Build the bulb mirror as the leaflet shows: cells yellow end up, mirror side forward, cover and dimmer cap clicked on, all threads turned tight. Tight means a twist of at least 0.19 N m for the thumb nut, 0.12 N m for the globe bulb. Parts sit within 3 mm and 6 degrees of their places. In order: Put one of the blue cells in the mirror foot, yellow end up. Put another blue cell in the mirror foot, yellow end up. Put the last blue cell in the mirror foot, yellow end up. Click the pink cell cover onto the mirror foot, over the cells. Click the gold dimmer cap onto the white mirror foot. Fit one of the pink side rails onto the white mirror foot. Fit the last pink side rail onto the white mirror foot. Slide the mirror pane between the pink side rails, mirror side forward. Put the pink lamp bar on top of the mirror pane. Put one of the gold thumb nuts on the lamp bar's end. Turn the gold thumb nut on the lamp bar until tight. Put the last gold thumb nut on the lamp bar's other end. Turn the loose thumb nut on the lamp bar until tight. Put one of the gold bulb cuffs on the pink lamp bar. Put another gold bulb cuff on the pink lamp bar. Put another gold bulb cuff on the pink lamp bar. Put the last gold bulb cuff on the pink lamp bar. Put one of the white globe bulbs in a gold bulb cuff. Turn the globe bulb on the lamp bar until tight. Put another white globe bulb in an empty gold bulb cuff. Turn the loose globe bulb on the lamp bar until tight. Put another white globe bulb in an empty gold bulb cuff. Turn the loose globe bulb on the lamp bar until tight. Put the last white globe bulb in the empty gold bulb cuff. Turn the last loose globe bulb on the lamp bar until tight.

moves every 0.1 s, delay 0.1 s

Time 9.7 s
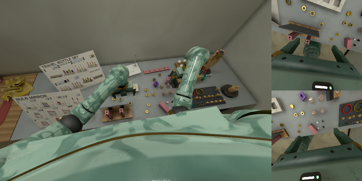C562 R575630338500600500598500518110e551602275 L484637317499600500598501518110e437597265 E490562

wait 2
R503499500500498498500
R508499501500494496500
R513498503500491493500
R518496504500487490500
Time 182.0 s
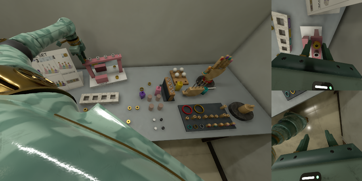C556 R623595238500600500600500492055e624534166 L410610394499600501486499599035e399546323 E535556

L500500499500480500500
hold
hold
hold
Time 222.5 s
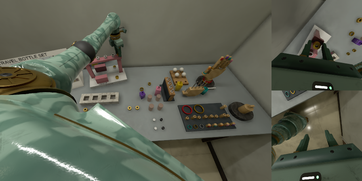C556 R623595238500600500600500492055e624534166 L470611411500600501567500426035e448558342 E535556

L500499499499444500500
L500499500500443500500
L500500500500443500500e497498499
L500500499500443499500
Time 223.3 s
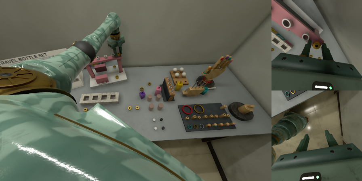C556 R623595238500600500600500492055e624534166 L470611411500600501565500576035e448558342 E535556

L500499499500453499500
L499499500500464499500
L499500500500480500500
hold
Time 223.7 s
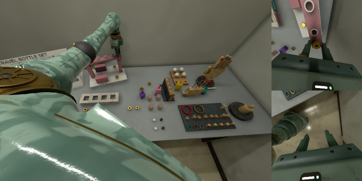C556 R623595238500600500600500492055e624534166 L470611411500600501507499600035e448558342 E535556

hold
hold
L500500500500501500465
hold
L500499500500508500500
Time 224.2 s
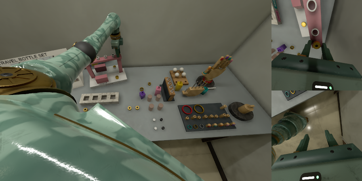C556 R623595238500600500600500492055e624534166 L470611411500600501506499600024e449558342 E535556

L500499500500520500500
L500499500500533500500
L500499500500544500500
L500499500500549500500
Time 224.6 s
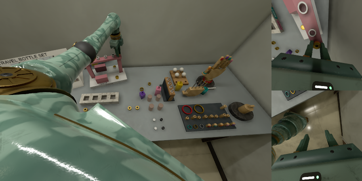C556 R623595238500600500600500492055e624534166 L470611411500600500533500594023e449558342 E535556

L500499500500551500500
L500499500501551500500
L500499500501551501500
L500499500501550501500
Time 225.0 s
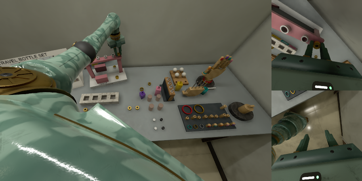C556 R623595238500600500600500492055e624534166 L470611411500600500589500546023e448558342 E535556

L500499500500551500500
L500499500500551500500
L500499500501551500500
L500499500501550500500
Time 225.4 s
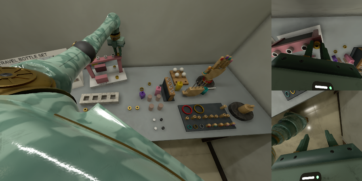C556 R623595238500600500600500492055e624534166 L470611411500600500596500471023e448558342 E535556

L500499500501550501500
L501499500501551501500
L501499500500551501500
L501499500500550500500
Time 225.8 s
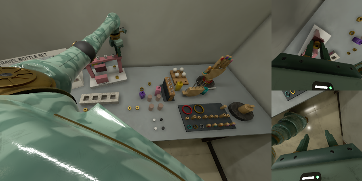C556 R623595238500600500600500492055e624534166 L470611411500600500549500413023e448558342 E535556

L501499500501551500500
L500499500501551500500
L500499500500551500500
L501499500501546501500
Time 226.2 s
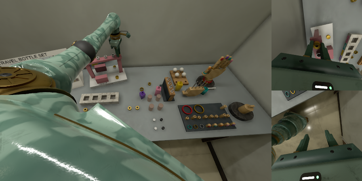C556 R623595238500600500600500492055e624534166 L470611411500600500475500403023e448558342 E535556

L501498500501539500500
L500498500500526500500
L500498500500512500500
hold
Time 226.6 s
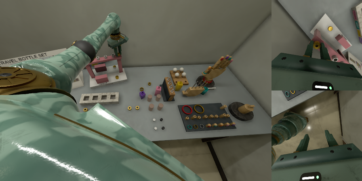C556 R623595238500600500600500492055e624534166 L470611411499600500427499432023e449557342 E535556

hold
L501498499500499500512
L500498499500496500500
L500499499500485500500
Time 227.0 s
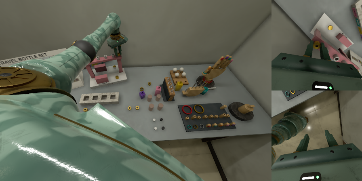C556 R623595238500600500600500492055e624534166 L470611411499600500425500434031e448558342 E535556

L500500500500472500500
L500500500500458500500
L499500500500448500500
L499500499500444500500
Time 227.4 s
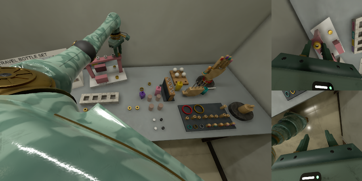C556 R623595238500600500600500492055e624534166 L470611411499600500457500410035e449558342 E535556

L500500499500444500500
L500500499500444500500
L500499499500443500500
L500499500500444500500
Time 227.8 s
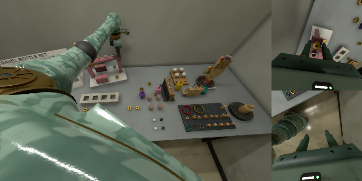C556 R623595238500600500600500492055e624534166 L470611411499600500539500408035e449558342 E535556

L499500500500444500500
L500500499500444500500
L500500499500443499500
L500499500501444500500e498499500
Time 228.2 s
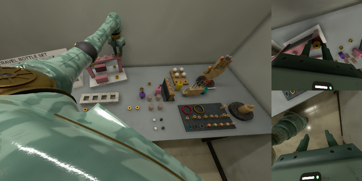C556 R623595238500600500600500492055e624534166 L470611411499600500595501469035e450559342 E535556

L500499500500444500500
L500499500500444499500
L500500499500444500500
L499500499500444500500
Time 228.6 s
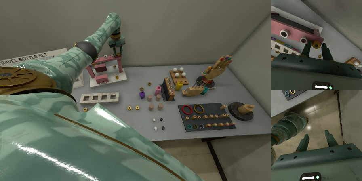C556 R623595238500600500600500492055e624534166 L470611411499600500586501551035e450558342 E535556

L499500500501445500500
L500500500501453500500
L500499500500464500500
L500499500500480500500
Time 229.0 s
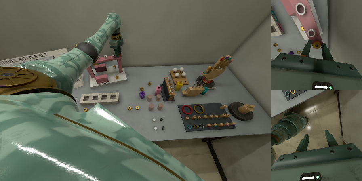C556 R623595238500600500600500492055e624534166 L470611411499600500524500597035e451559341 E535556

hold
hold
hold
L499499500500500500465
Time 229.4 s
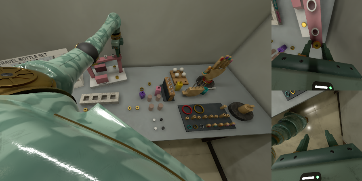C556 R623595238500600500600500492055e624534166 L470611411499600500506500600035e451559341 E535556

hold
L500500499500508500500
L500500500500521500500
L500500500500533500500
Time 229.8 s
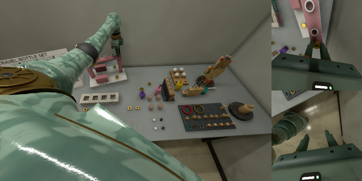C556 R623595238500600500600500492055e624534166 L470611411499600500515500599023e451559341 E535556

L500500500500543500500
L500500500500549500500
L500500500500551500500
L500500500500551500500
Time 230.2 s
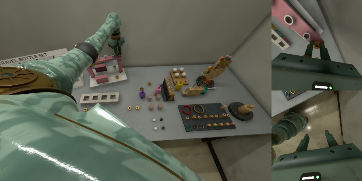C556 R623595238500600500600500492055e624534166 L470611411499600500572500569023e450559341 E535556

L500500500500551500500
L500500500500551500500
L500500500500550500500
L500500500500550501500
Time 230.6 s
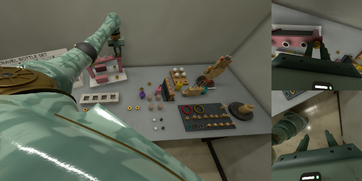C556 R623595238500600500600500492055e624534166 L470611411500600500600500499023e450559341 E535556

L500500500500551501500
L501499500500551501500
L501499500500550501500
L501499500500550500500
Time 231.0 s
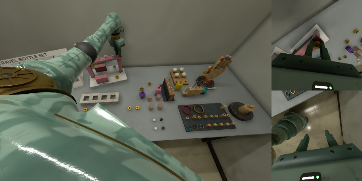C556 R623595238500600500600500492055e624534166 L470611411499600500571500430023e449559342 E535556

L500499500500551500500
L500499500500551500500
L501499500500550500500
L501499499500550500500
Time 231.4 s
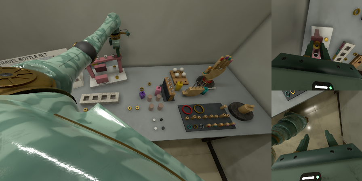C556 R623595238500600500600500492055e624534166 L470611411500600500503500400023e449558342 E535556

L500499499500551500500
L500499499500547500500
L500499499500539500500
L500499499500526500500
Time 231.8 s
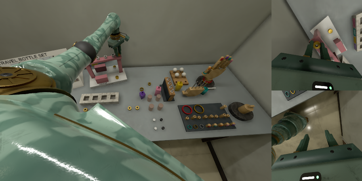C556 R623595238500600500600500492055e624534166 L470611411500600500436500423023e449558342 E535556

L500499499500512500500
hold
hold
L500499499500499500512
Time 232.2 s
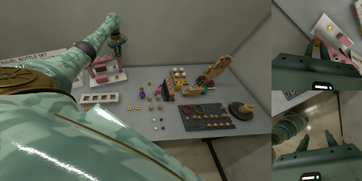C556 R623595238500600500600500492055e624534166 L470611411500600500424500435023e449558342 E535556

L500499499500496500500
L500499499500485500500
L500500499500471500500
L499500500500457500500
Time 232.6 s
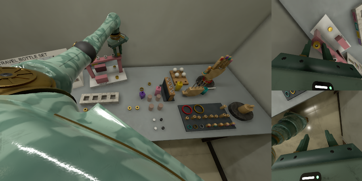C556 R623595238500600500600500492055e624534166 L470611411500600500435500424035e449558342 E535556

L499500499500448500500
L500499499500445500500
L500500499500444500500
L500500499500443500500
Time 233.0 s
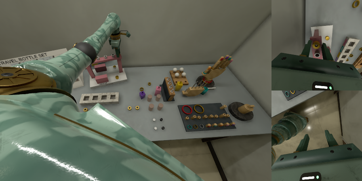C556 R623595238500600500600500492055e624534166 L470611411500600500507500400035e449559341 E535556

L500500499500443500500
L500499500500444500500
L500499500500444500500
L500500499500444500500
